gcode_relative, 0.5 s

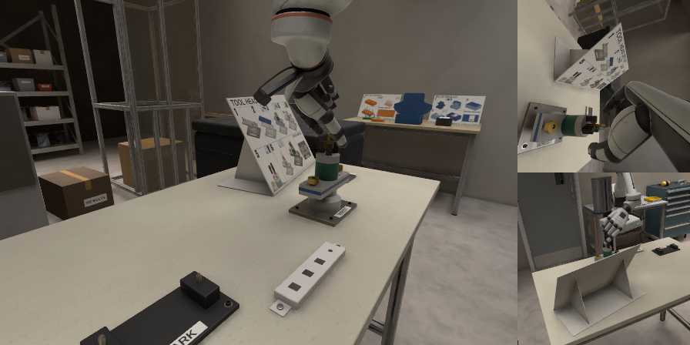R 508 -557 193, -45 -46 -77, 62 -78 10, 52, tips 21 15 177, 22 116 178, 8 62 106, -14 58 93, -31 56 82. Base. Camera 417 90 296, 36 -88 -30, -93 -38 0

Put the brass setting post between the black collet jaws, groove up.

G91 G1 X5.2 Y5.6 Z16.1 A0.0 B0.0 C0.0 S52.9
M100 (ring) 0.1 0.3 1.4
